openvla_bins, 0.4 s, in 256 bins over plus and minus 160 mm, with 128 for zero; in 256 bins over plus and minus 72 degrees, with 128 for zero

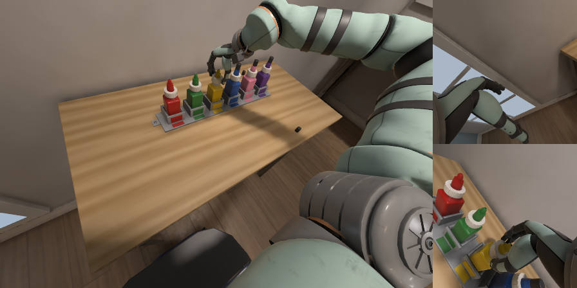R 5 -218 483, -16 53 83, -69 -67 29, 39, tips 13 14 104, 18 65 105, 3 66 105. L -501 57 6, -17 54 83, 75 61 -24, 81, tips 13 10 103, 18 -89 104, 3 -90 105. Base. Camera 406, 17 -54 -83

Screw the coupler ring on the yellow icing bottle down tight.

128 127 127 128 126 126 105 128 133 128 128 124 128 128 124 128 128 128 128 128 128 128 255 128 128 128 128 128 128 128 128 128 128 128 128
